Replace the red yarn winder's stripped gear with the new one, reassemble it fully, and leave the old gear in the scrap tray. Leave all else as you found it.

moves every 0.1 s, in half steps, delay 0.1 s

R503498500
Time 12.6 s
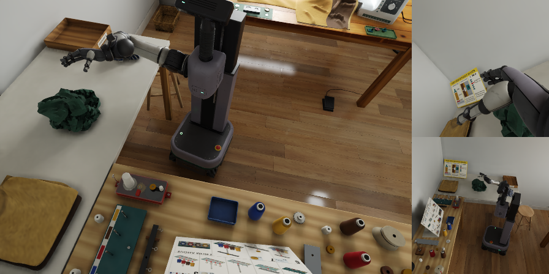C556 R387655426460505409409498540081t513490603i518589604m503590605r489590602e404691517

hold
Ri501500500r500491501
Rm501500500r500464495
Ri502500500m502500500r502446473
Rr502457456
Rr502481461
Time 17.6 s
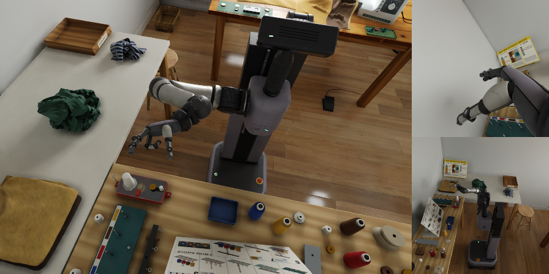C556 R471634325485505401401498515081t513489603i520589604m505590605r492534555e465671417

hold
hold
hold
R503496500499500502500
R502490497493498502500
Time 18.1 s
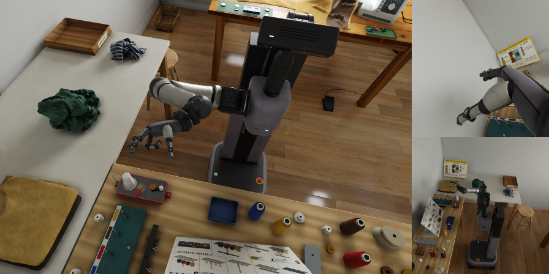C556 R472634325485505401401498515081t513489603i520589604m505590605r492534555e465671417

R501478496486496505500
R499466494478492506500
R499452492470490510500
R501440493462486513500
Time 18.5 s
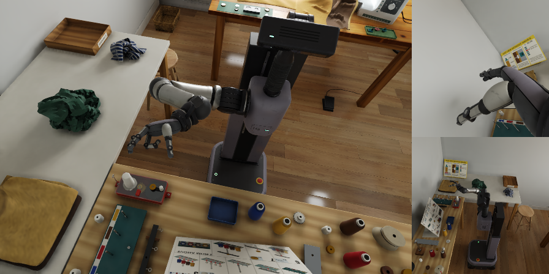C556 R472630324488496401401497512081t513489603i520589604m505590605r492534555e465671417

R504430495455482519500
R510422500450476525500
R518420506450472529500
R527422511452468536500
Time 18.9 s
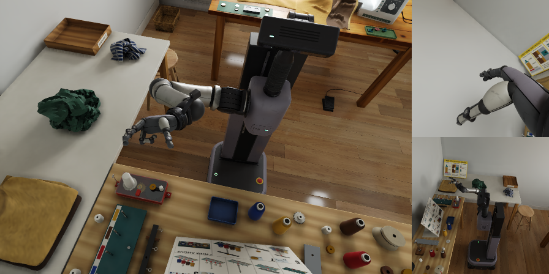C556 R473617323501469405401487503081t513489603i520589604m505590605r491534555e465673418

R536432515455464541500
R546448515464460550500
R554472512474460556500
R559498505488460561500
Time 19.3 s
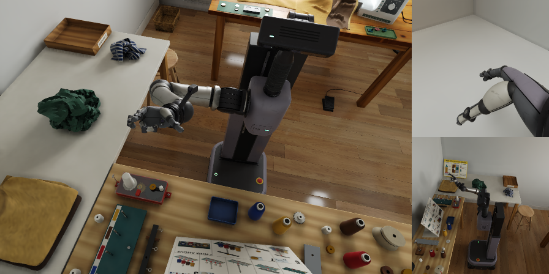C556 R480605326531451419409461488081t513489603i520589604m505590605r491534555e464677420

R558528497504462564500
R551560486521466564500
R536592477538472562500
R516620469553482559500
